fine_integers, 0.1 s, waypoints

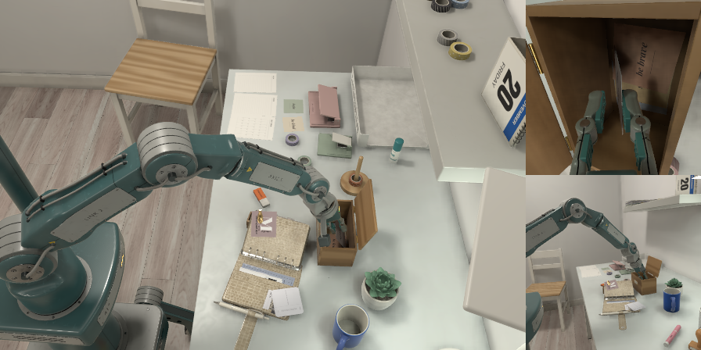R 680 222 65, 43 1 -90, -90 -2 -43, 14. Base. Camera 532 -438 1108, -4 62 -78, 100 7 0
68034,22239,6524,-19909,19488,-4414,1391,0,0,0

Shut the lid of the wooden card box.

68019,22242,6570,-19811,19563,-4441,1400,2,70,-1
